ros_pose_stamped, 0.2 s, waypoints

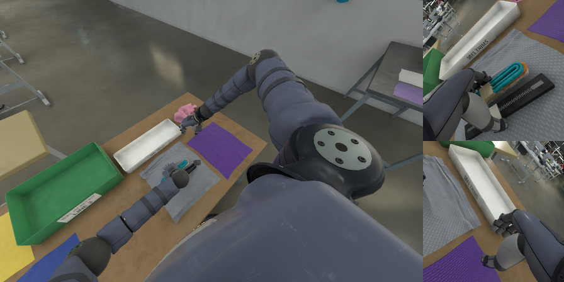R 574 -270 88, 2 2 -100, 78 62 3, 52, tips 15 14 124, 21 80 125, 4 81 126, -12 81 122, -27 83 109. L 435 -80 16, 1 0 -100, -100 -5 -1, 75, tips 15 -3 124, 21 -93 125, 4 -93 125, -13 -92 122, -27 -94 107. Base. Head -40 56. Camera 105 -46 750, 43 -36 -83, -64 -77 0
right_pose: {position: {x: 0.5737, y: -0.2702, z: 0.0877}, orientation: {x: 0.436, y: 0.900, z: 0.012, w: 0.005}}
right_gripper: {position: 0.0516}
right_thumb: {thumb_x: 0.0151, thumb_y: 0.0138, thumb_z: 0.1245}
right_index: {index_x: 0.0211, index_y: 0.0803, index_z: 0.1252}
right_middle: {middle_x: 0.0042, middle_y: 0.0806, middle_z: 0.1255}
right_ring: {ring_x: -0.0124, ring_y: 0.0813, ring_z: 0.1216}
right_little: {little_x: -0.0272, little_y: 0.0830, little_z: 0.1091}
left_pose: {position: {x: 0.4348, y: -0.0805, z: 0.0157}, orientation: {x: -0.724, y: 0.689, z: -0.005, w: 0.004}}
left_gripper: {position: 0.0751}
left_thumb: {thumb_x: 0.0148, thumb_y: -0.0029, thumb_z: 0.1245}
left_index: {index_x: 0.0212, index_y: -0.0930, index_z: 0.1255}
left_middle: {middle_x: 0.0038, middle_y: -0.0929, middle_z: 0.1253}
left_ring: {ring_x: -0.0126, ring_y: -0.0924, ring_z: 0.1217}
left_little: {little_x: -0.0274, little_y: -0.0937, little_z: 0.1075}
base: {forward: 0.0000, left: 0.0000, turn_left: 0.000}
head: {pan: -0.695, tilt: 0.976}

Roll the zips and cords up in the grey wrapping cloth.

right_pose: {position: {x: 0.5737, y: -0.2703, z: 0.0876}, orientation: {x: 0.436, y: 0.900, z: 0.012, w: 0.005}}
right_gripper: {position: 0.0520}
right_thumb: {thumb_x: 0.0152, thumb_y: 0.0135, thumb_z: 0.1245}
right_index: {index_x: 0.0211, index_y: 0.0800, index_z: 0.1253}
right_middle: {middle_x: 0.0042, middle_y: 0.0809, middle_z: 0.1255}
right_ring: {ring_x: -0.0125, ring_y: 0.0815, ring_z: 0.1216}
right_little: {little_x: -0.0273, little_y: 0.0837, little_z: 0.1091}
left_pose: {position: {x: 0.4366, y: -0.0798, z: 0.0158}, orientation: {x: -0.724, y: 0.689, z: -0.005, w: 0.004}}
left_gripper: {position: 0.0585}
left_thumb: {thumb_x: 0.0159, thumb_y: -0.0146, thumb_z: 0.1245}
left_index: {index_x: 0.0212, index_y: -0.0862, index_z: 0.1255}
left_middle: {middle_x: 0.0038, middle_y: -0.0888, middle_z: 0.1253}
left_ring: {ring_x: -0.0126, ring_y: -0.0888, ring_z: 0.1217}
left_little: {little_x: -0.0275, little_y: -0.0918, little_z: 0.1085}
